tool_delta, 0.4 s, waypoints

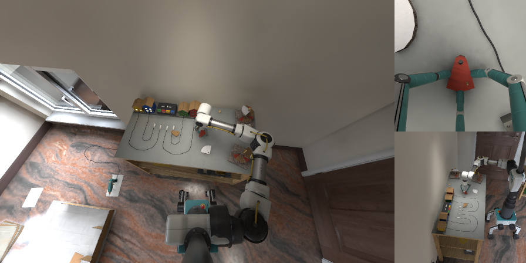R 43 948 483, 0 100 0, -39 0 92, 39, tips 0 -26 199, 23 14 199, -22 12 199. Base. Camera 964, 0 89 46, 100 0 0

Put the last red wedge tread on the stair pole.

R422404405499500498485t500510498i487491496m512493496 B500500500
